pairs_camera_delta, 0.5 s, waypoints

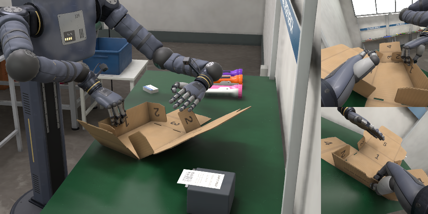R -143 47 1665, 25 88 40, 80 4 -60, 0, tips 14 38 124, 17 50 125, 4 50 123, -12 49 122, -27 50 109. L 48 10 1656, -60 79 8, 18 4 98, 48, tips 49 -85 64, 27 -143 97, 4 -153 102, -17 -145 97, -39 -125 83. Base. Camera 1478, -1 -93 -37

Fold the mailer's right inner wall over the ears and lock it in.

R: position x=+6 y=+5 z=-4 rotation rx=+0.1 ry=+0.1 rz=+0.2 grip=+1 thumb thumb_x=+2 thumb_y=+24 thumb_z=-10 index index_x=+3 index_y=-15 index_z=-6 middle middle_x=+0 middle_y=-2 middle_z=-1 ring ring_x=+1 ring_y=-3 ring_z=-1 little little_x=+0 little_y=+0 little_z=+0 | L: position x=-6 y=+43 z=+6 rotation rx=-0.4 ry=+4.3 rz=+1.4 grip=+1 thumb thumb_x=+0 thumb_y=+0 thumb_z=+0 index index_x=+0 index_y=+0 index_z=+0 middle middle_x=+0 middle_y=+0 middle_z=+0 ring ring_x=+0 ring_y=+0 ring_z=+0 little little_x=+0 little_y=-1 little_z=-1 | base forward=+0 left=+0 turn_left=+0.0
